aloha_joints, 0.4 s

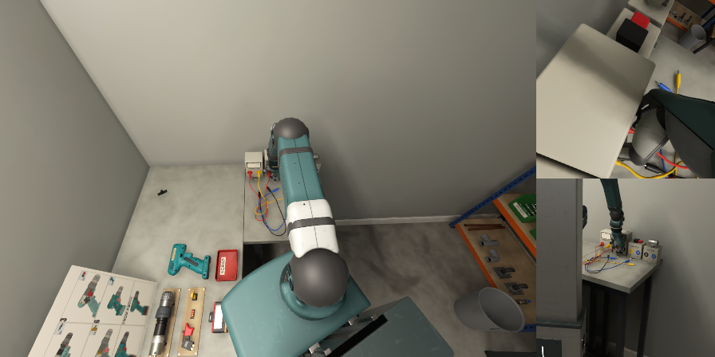R joints 21 74 75 25 110, 633 -194 35, 47 42 -77, -46 -63 -63, 11, tips 17 28 106, 17 65 108, 6 44 73. Torso joints 886. Base. Camera 6 138 950, 53 -28 -80, -47 -88 0
[0.371, 1.288, 1.304, 0.440, 1.914, 0.11, 0.017, 0.028, 0.106, 0.017, 0.065, 0.108, 0.006, 0.044, 0.073, 0.886, 0.000, 0.000, 0.000]

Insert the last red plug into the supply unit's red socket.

[0.386, 1.204, 1.484, 0.269, 1.914, 0.11, 0.017, 0.029, 0.106, 0.017, 0.065, 0.108, 0.006, 0.044, 0.074, 0.886, 0.000, 0.000, 0.000]
